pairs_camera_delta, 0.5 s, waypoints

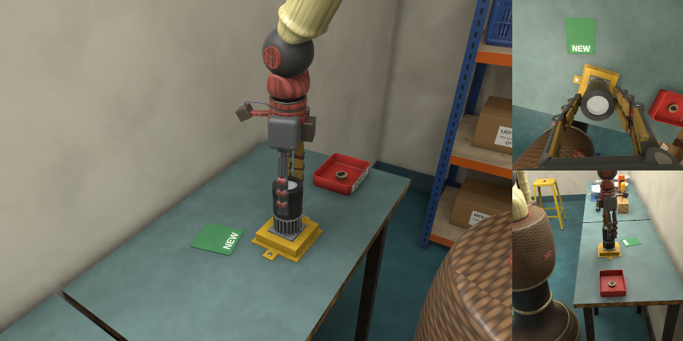R 62 46 772, 4 84 53, 28 -52 80, 68. Camera 567, -4 -84 -54

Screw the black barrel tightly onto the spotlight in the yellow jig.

position x=+1 y=+0 z=+0 rotation rx=-2.2 ry=-44.2 rz=-28.2
